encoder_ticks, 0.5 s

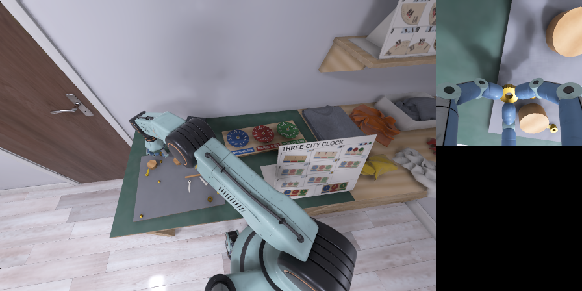R joints -42 68 48 -4 60 -121, 498 461 34, 0 0 -100, -97 26 0, 19, tips 0 -18 132, 15 8 133, -16 8 133. Torso joints 313. Base. Head -7 56. Camera 40 202 733, 56 -7 -83, -13 -99 0
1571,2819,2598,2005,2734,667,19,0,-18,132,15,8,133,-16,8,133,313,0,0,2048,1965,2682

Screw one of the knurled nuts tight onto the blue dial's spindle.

1669,2659,2871,2008,2618,574,4,0,-16,131,12,7,131,-12,7,131,313,0,0,2048,1964,2682
